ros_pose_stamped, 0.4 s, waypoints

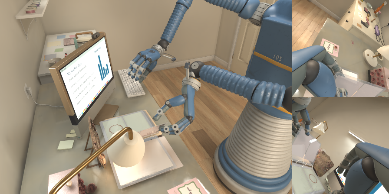R 854 -323 215, 64 23 -73, 51 58 63, 60, tips 27 32 198, 37 118 200, 7 118 200, -22 119 194. L 882 97 200, 89 -9 -44, 17 -83 53, 30, tips 26 -47 198, 37 -102 200, 7 -103 199, -22 -103 194. Camera 1159 733 815, -26 -79 -56, -94 33 -3
right_pose: {position: {x: 0.8537, y: -0.3229, z: 0.2146}, orientation: {x: 0.380, y: 0.849, z: 0.255, w: 0.262}}
right_gripper: {position: 0.0598}
right_thumb: {thumb_x: 0.0267, thumb_y: 0.0320, thumb_z: 0.1980}
right_index: {index_x: 0.0368, index_y: 0.1176, index_z: 0.1997}
right_middle: {middle_x: 0.0072, middle_y: 0.1177, middle_z: 0.1997}
right_ring: {ring_x: -0.0218, ring_y: 0.1190, ring_z: 0.1938}
left_pose: {position: {x: 0.8821, y: 0.0973, z: 0.1995}, orientation: {x: 0.820, y: 0.218, z: 0.494, w: 0.189}}
left_gripper: {position: 0.0300}
left_thumb: {thumb_x: 0.0264, thumb_y: -0.0468, thumb_z: 0.1977}
left_index: {index_x: 0.0367, index_y: -0.1024, index_z: 0.1995}
left_middle: {middle_x: 0.0073, middle_y: -0.1029, middle_z: 0.1994}
left_ring: {ring_x: -0.0218, ring_y: -0.1034, ring_z: 0.1937}

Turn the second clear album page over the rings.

right_pose: {position: {x: 0.8538, y: -0.3226, z: 0.2147}, orientation: {x: 0.381, y: 0.850, z: 0.255, w: 0.262}}
right_thumb: {thumb_x: 0.0260, thumb_y: 0.0323, thumb_z: 0.1976}
right_index: {index_x: 0.0368, index_y: 0.1181, index_z: 0.1995}
right_middle: {middle_x: 0.0072, middle_y: 0.1180, middle_z: 0.2002}
right_ring: {ring_x: -0.0218, ring_y: 0.1189, ring_z: 0.1937}
left_pose: {position: {x: 0.8763, y: 0.1674, z: 0.1346}, orientation: {x: 0.749, y: 0.455, z: 0.435, w: 0.208}}
left_gripper: {position: 0.0302}
left_thumb: {thumb_x: 0.0262, thumb_y: -0.0463, thumb_z: 0.1976}
left_index: {index_x: 0.0367, index_y: -0.1026, index_z: 0.1994}
left_middle: {middle_x: 0.0073, middle_y: -0.1029, middle_z: 0.1993}
left_ring: {ring_x: -0.0218, ring_y: -0.1039, ring_z: 0.1937}
